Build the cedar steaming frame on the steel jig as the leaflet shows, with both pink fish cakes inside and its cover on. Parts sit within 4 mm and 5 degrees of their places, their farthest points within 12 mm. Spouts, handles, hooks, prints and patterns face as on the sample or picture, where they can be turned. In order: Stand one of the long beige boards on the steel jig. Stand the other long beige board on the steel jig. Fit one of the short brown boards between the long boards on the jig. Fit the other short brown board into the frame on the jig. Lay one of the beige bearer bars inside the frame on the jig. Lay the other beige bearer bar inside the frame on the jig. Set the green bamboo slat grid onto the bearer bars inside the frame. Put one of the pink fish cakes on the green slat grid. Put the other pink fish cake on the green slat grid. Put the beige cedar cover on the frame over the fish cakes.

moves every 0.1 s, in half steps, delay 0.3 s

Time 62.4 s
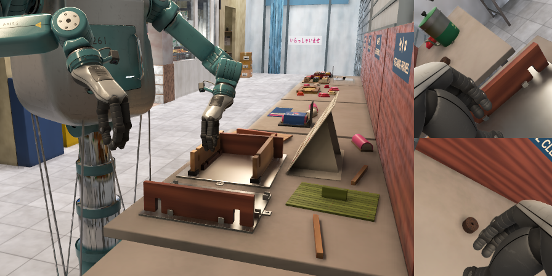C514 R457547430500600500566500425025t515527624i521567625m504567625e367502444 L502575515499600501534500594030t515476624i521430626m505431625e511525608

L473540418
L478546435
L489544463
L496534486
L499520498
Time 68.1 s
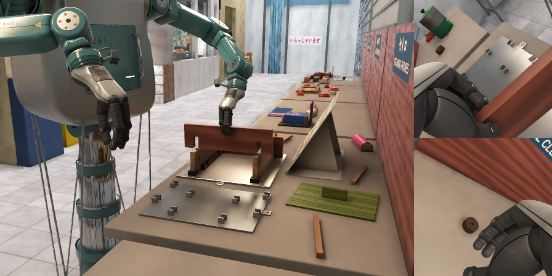C514 R457547430500600500566500425025t515527624i521567625m504567625e367502444 L518576571501600499534500594010t515466624i520441625m505441625e508497654

hold
L501510502
hold
hold
L501500502t500486495i500510496m500505498
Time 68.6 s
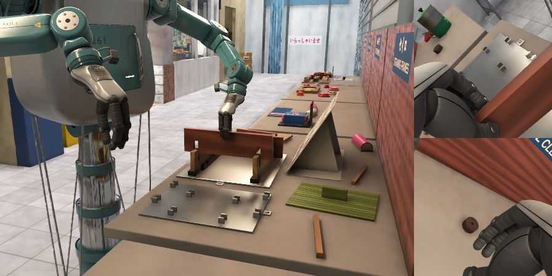C514 R457547430500600500566500425025t515527624i521567625m504567625e367502444 L518580571501600499535500594009t515465624i520441625m505441625e508500653

L500498500t500495499i500504499m500502499
L500496500t500501500i500499500m500499500
L500494500t500501500m500499500
R500500500 L501478502t500502500i500498500m500498500
L502464504
L503462505
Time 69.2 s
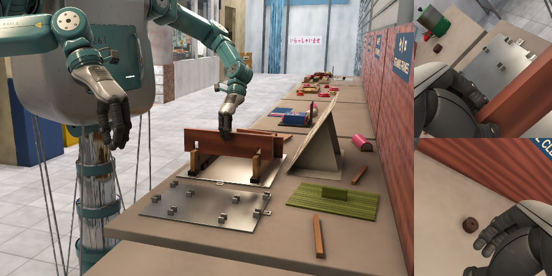C514 R457547430500600500566500425025t515527624i521567625m504567625e367502444 L518579571501600499534500594013t515467624i521439625m504439625e508499653

L500466504t500498501
Lt500496500
L500496500t500495500
Lt500495500
L500504500t500496500
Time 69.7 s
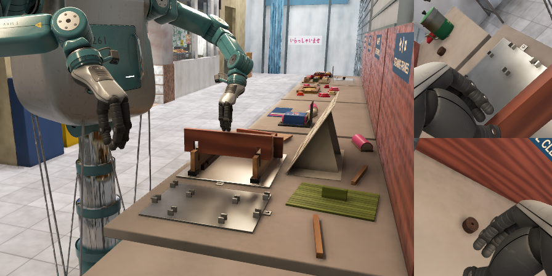C514 R457547430500600500566500425025t515527624i521567625m504567625e367502444 L518571572501600499534500594015t515467625i521437625m504437625e508494655

L500504500t500496500
L500504500t500495500
hold
L500502500t500494498i500505499m500503499
L500502500t500498500i500502500m500502500
